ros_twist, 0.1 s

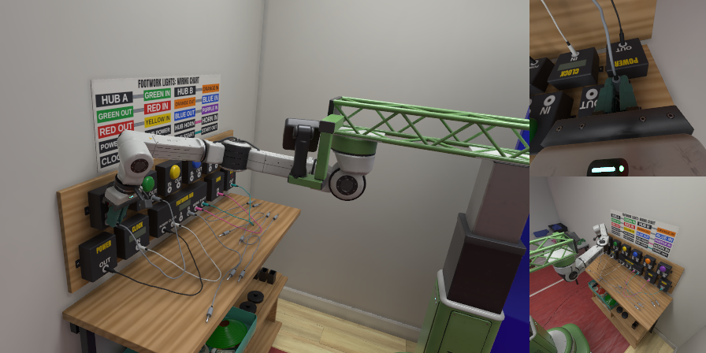R 924 385 258, 39 0 -92, 0 100 0, 13. Base. Camera 211 1095 753, 32 -89 -33, -92 -37 9

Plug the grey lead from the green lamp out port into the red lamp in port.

twist: {linear: {x: 0.013, y: -0.003, z: 0.000}, angular: {x: 0.00, y: 0.00, z: 0.00}}
gripper: {position: 0.000}
cmd_vel: {linear: {x: 0.000, y: 0.000}, angular: {z: 0.00}}
